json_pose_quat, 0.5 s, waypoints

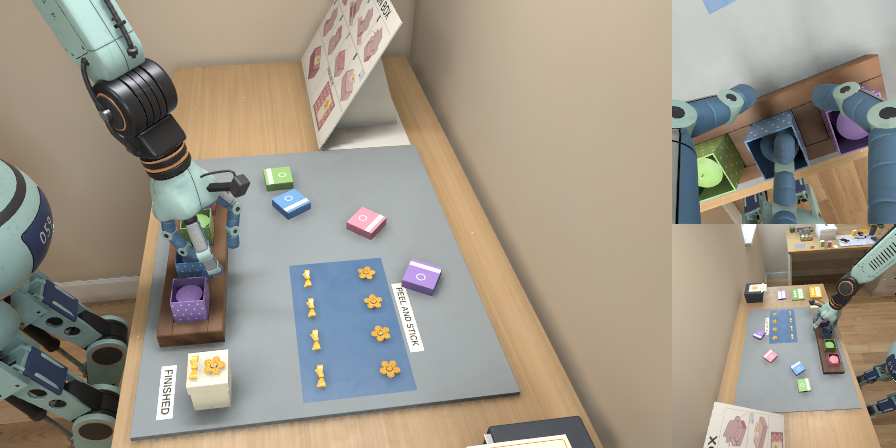R 377 -232 86, 24 -12 -96, -82 -56 -13, 46, tips 0 -33 147, 28 16 147, -24 14 145. Base. Camera 429 -859 673, 15 74 -66, 98 -19 1
{"arm": {"position": [0.377, -0.232, 0.086], "rotation": [0.003, -0.874, 0.467, -0.136], "gripper": 0.046, "thumb": [0.000, -0.033, 0.147], "index": [0.028, 0.016, 0.147], "middle": [-0.024, 0.014, 0.145]}, "base": [0.000, 0.000, 0.000]}

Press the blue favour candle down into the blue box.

{"arm": {"position": [0.376, -0.230, 0.107], "rotation": [0.003, -0.874, 0.466, -0.135], "gripper": 0.050, "index": [0.029, 0.017, 0.147], "middle": [-0.029, 0.016, 0.147]}}
